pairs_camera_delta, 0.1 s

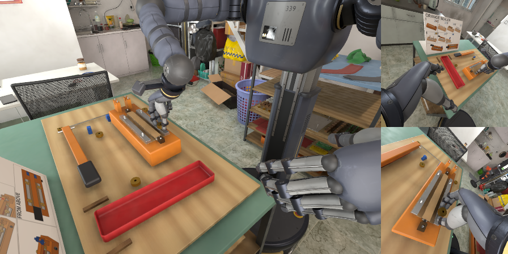R -96 -12 659, 3 84 54, -59 -42 69, 28, tips 15 25 125, 24 68 125, 6 69 126, -10 41 66, -21 39 60. L 153 38 278, -17 5 98, 92 -36 18, 96, tips 15 12 123, 21 -106 124, 4 -106 125, -13 -107 122, -28 -104 102. Base. Camera 441, -3 -84 -54

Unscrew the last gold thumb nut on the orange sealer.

R: position x=+0 y=+0 z=+0 rotation rx=+0.0 ry=-0.2 rz=-0.2 grip=-7 thumb thumb_x=+0 thumb_y=+5 thumb_z=+0 index index_x=+0 index_y=-4 index_z=+0 middle middle_x=+0 middle_y=-4 middle_z=+0 ring ring_x=+0 ring_y=+0 ring_z=+0 little little_x=+0 little_y=+0 little_z=+0 | L: position x=+0 y=+0 z=+0 | base forward=+0 left=+0 turn_left=+0.0
